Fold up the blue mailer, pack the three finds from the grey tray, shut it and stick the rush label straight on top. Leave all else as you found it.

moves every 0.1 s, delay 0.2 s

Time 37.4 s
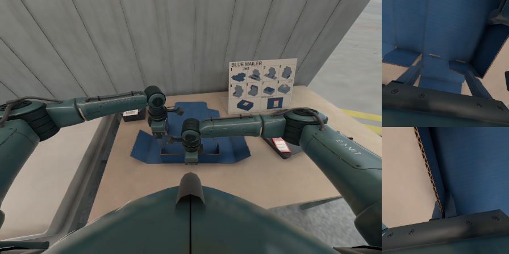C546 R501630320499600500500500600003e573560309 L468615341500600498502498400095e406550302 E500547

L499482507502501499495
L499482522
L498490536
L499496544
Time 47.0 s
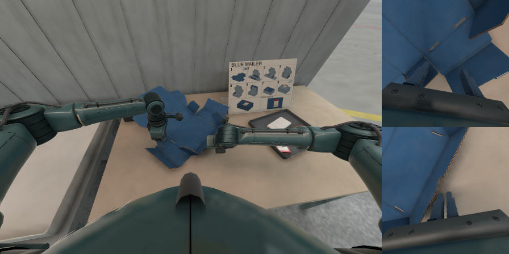C546 R529625340499588547600500501008e600560296 L468619339500600501498501400070e404552301 E500547

hold
R500504500
R500509500
R500512499
R500511500
R500509500
R500509500
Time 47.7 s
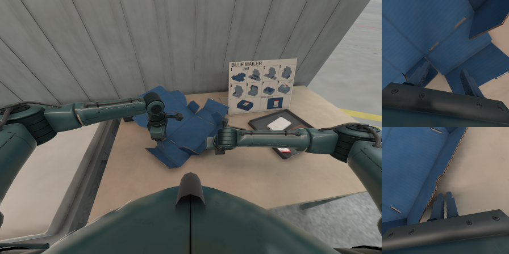C546 R529628340499588547600500501008e600562296 L468619339500600501498501400070e404552301 E500547

R500509500
R500510500
R500512500
hold
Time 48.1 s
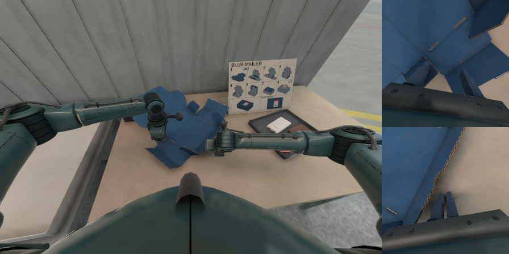C546 R529631340499588547600500502008e599564296 L468619339500600501498501400070e404552301 E500547

hold
R504499497499499500500 L499491500
R508485495498496499500 L498480498
R508468497498483496500e517473498 L498471497
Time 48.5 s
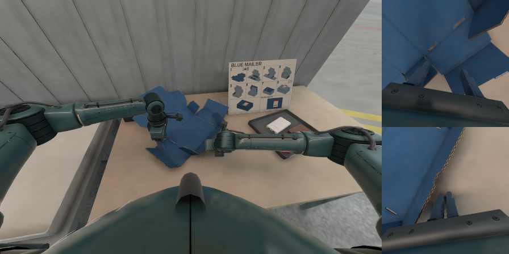C546 R529631340499588548600500502007e599564296 L468619339500600501498501400070e404552301 E500547

R505459499497469493540e518462499 L498467497
R503461501497462491540e516462498 L499467498
R502466502497460490540 L499471498
R499479503496460490540 L499480499
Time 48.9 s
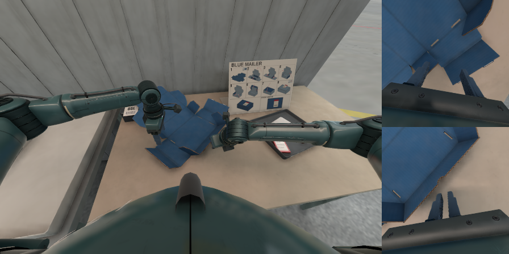C546 R532617339492590543594493533017e606554295 L467606338500600501498501400070e402547300 E500547

R495492506496461490540 L499491500
R493499508496460490540 L500497500
R493501509497460490500 L500498500
R494501508497460491500 L500498500
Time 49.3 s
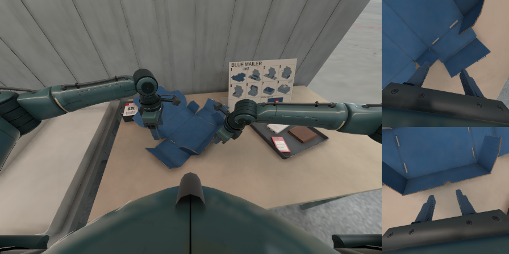C546 R531610341484594530557484580053e608543295 L466599337500600501498501400070e401543300 E500547

R494501508496460491500 L500498500
R494501508497460490500e479493515
R494501508497460490500e479493514 L500499500
R495501509497460491500e478496513 L500498500
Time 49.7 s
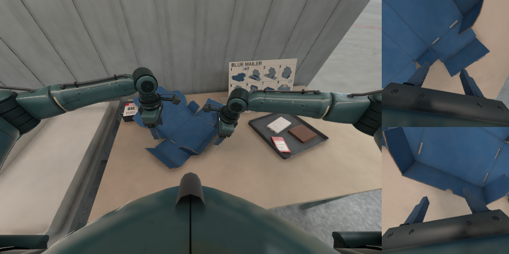C546 R528610345485598513492485599080e599540301 L466597337500600501498501400070e401542300 E500547

R496501509497460491500 L500498500
R496501509497460490500 L500499500
R496501508497463491500 L500499500
R497500506498477495500
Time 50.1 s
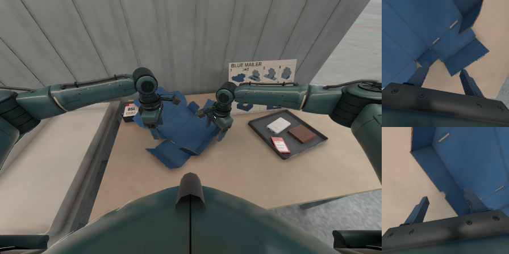C546 R526611348493600503442494581080e592540306 L466598337500600501498501400070e401542300 E500547

hold
hold
hold
hold
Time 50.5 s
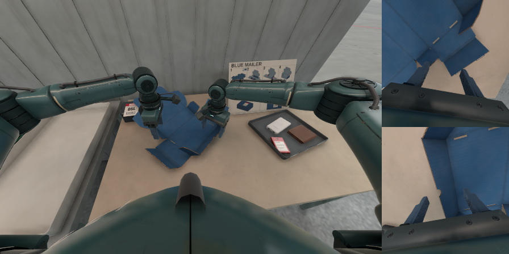C546 R525611350500600499422500562080e585540309 L466597337500600501498501400070e401542300 E500547

hold
R501500500
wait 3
R500510501500499500486
R499521501
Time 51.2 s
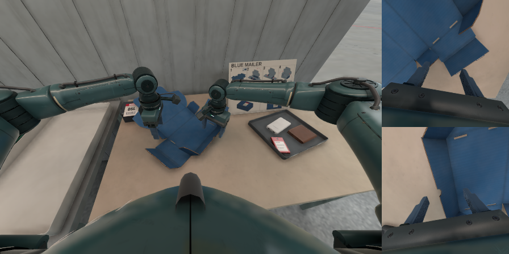C546 R525611350500600500422500562080e585540309 L466597337500600501498501400070e401542300 E500547

R498527501
R499528501e493511502
R499527501
R499524501
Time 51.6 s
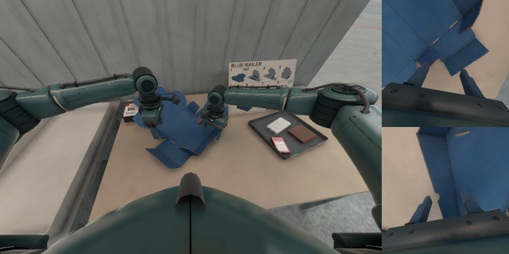C546 R525619351500600500421500562066e584544309 L466597337500600501498501400070e401542300 E500547

R499519500
R500514500
R500507500
R500503500
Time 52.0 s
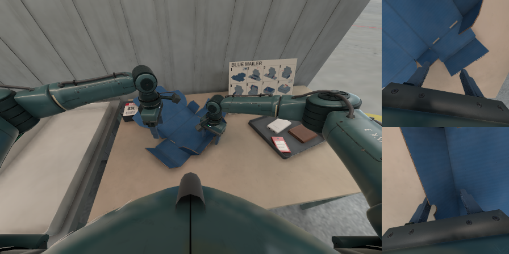C546 R525628351500600499421500562066e581548309 L466596337500600501498501400070e401542300 E500547

hold
R500500500500500500460
R500500500500500500460
R500500500500500500460
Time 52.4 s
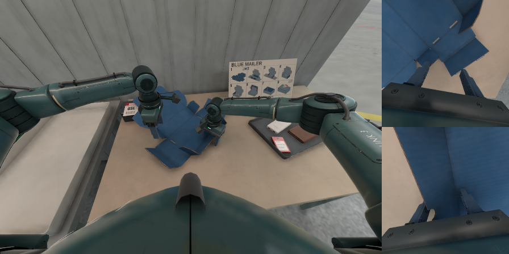C546 R525630351500600500421500562066e581549309 L466596337500600501498501400070e401542300 E500547

R500500500500500500460
R500500500500500500460
R502504499499500499462
hold
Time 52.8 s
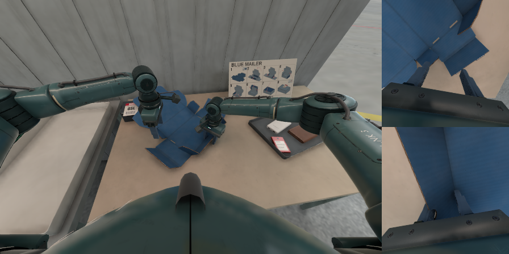C546 R524629352499600500421499562038e581549309 L466596337500600501498501400070e401542301 E500547

hold
hold
hold
R503504496 L500499501500500500525
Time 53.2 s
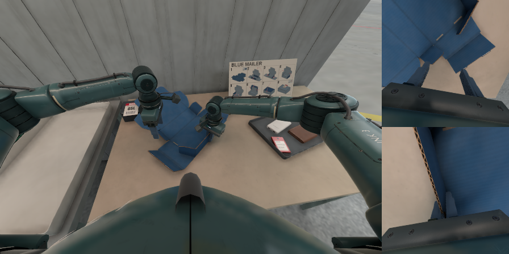C546 R524629352499600501421499561003e581549309 L466597337500600501498501400070e401542300 E500547

R505504487499503499500 L500500504
R506504477499506499500 L501501507
R505504471499509499500 L501501509
R503504470499510498500 L500501510500499500500
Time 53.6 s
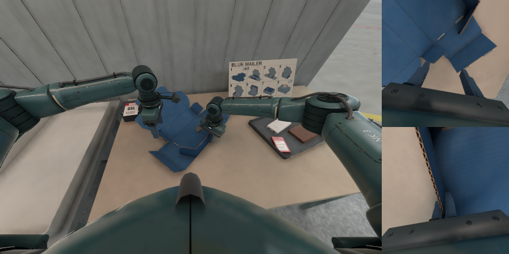C546 R525629350499600501422499563003e582548309 L466596338500600501498501400070e401542300 E500547

R499504472499510498500e505499498 L500502511
R496504475499510498500e503497499 L500502510
R493504477499511499500 L500501510
R491503478498512499500 L500501510
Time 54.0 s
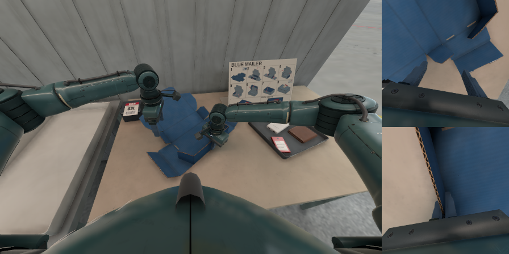C546 R525629339499600501433499574003e588548307 L466597342500600501499501400085e403542302 E500547

R489503480498513499500 L500501510
R486503482498514499500 L500501509500499500500
R485503484499514500500 L500501509
R484503486499513500500 L500501509
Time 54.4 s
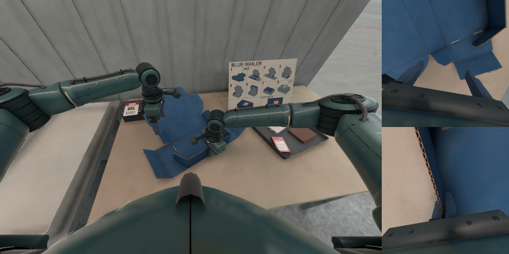C546 R522629330500600501447499585003e588548307 L466597347500600501499501400095e405542303 E500547

R482503488499514500500 L500501510
R481503490499514500500 L500502510
R480503492499515500500 L500502509
R480502493499515500500 L500501509
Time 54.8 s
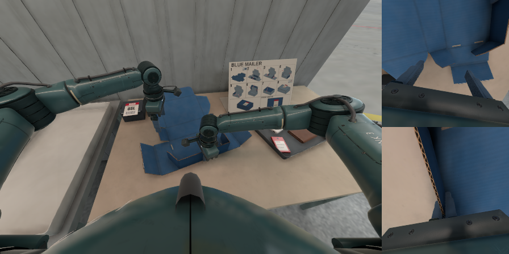C546 R515630325500600501465499594003e583550308 L466598351500600500500500400095e408543304 E500547

R480502494499514500500 L500501509500499500500
R480503496499514500500 L501501509
R483506498499512500500e483504503 L500501507
R487510498499509500500 L500501505
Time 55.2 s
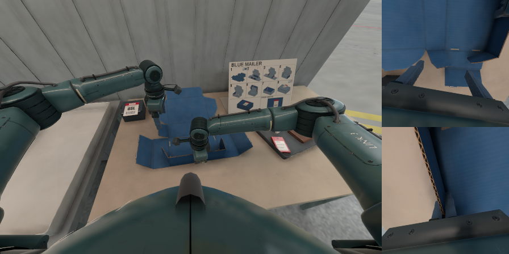C546 R506630322500600500486500599003e577552310 L466598355500600500500500400095e410543305 E500547

R492514498499506500500 L500501503
R498517498
R500518499
hold
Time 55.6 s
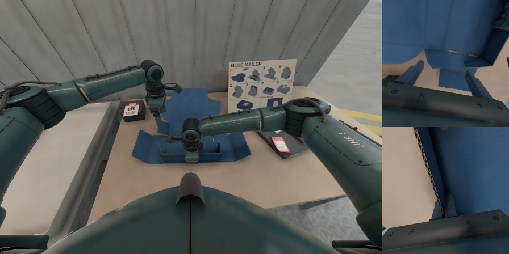C546 R501630322500600501498499600003e571553311 L467599357500600501501501400095e411543306 E500547

hold
R500518498499501500500
hold
L499501504
hold
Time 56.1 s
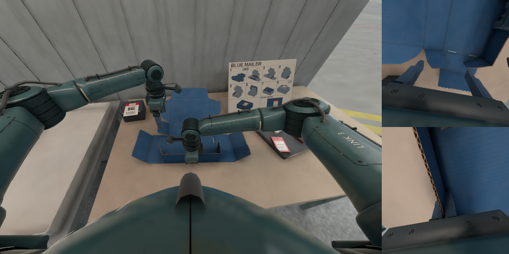C546 R501630322500600501498499600003e571553311 L466599357500600501501501400095e411543307 E500547

hold
hold
L490507503503500496460
L479513504508500491460e467505483
